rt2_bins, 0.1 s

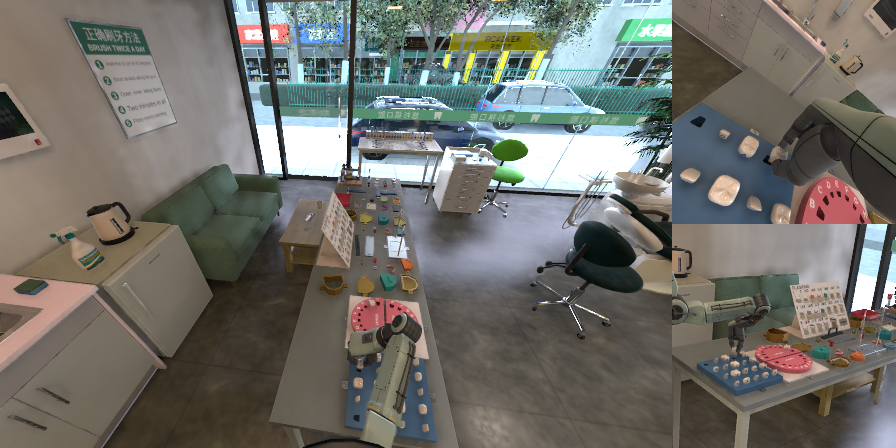R 502 -46 51, 0 0 -100, 10 99 0, 8, tips 19 36 148, 22 74 150, 8 53 79, -14 49 71. Base. Head 5 36. Camera 117 8 939, 81 7 -59, 8 -100 0

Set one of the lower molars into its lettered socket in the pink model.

0 134 121 133 128 128 116 255 128 128 128 128 128 128 128 129 127 128 128 128 128 128 128 128 128
